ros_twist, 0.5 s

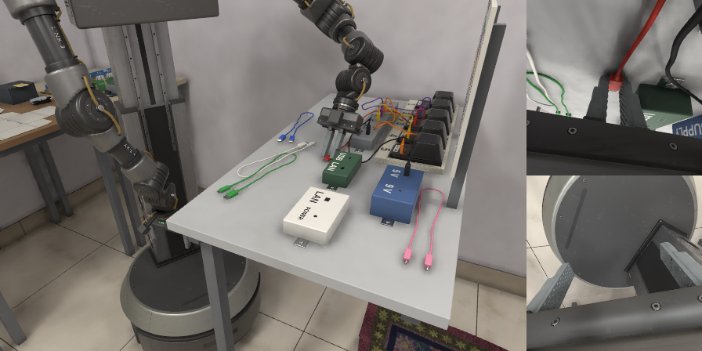R 130 -71 506, -20 6 -98, -76 -64 11, 110. L 421 334 816, 21 -53 -82, 93 37 0, 15. Base. Camera 1084 -253 1239, -76 43 -48, 51 86 -4

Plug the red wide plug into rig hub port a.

right_twist: {linear: {x: 0.000, y: 0.000, z: 0.000}, angular: {x: 0.00, y: 0.00, z: 0.00}}
right_gripper: {position: 0.110}
left_twist: {linear: {x: -0.017, y: 0.025, z: 0.099}, angular: {x: 0.08, y: -0.10, z: -0.18}}
left_gripper: {position: 0.000}
cmd_vel: {linear: {x: 0.000, y: 0.000}, angular: {z: 0.000}}
